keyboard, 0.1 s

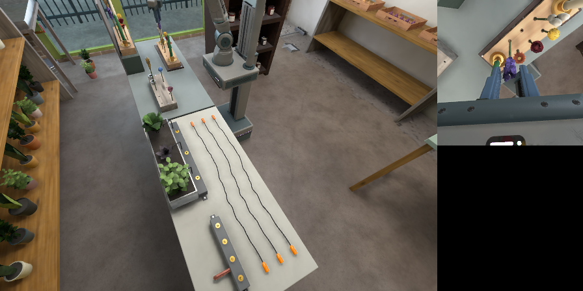R -390 572 1402, 0 100 0, 19 0 98, 29. Base. Camera 873, 3 83 55, 100 -4 0

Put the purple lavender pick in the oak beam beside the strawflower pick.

> d1 f3 s1 x1
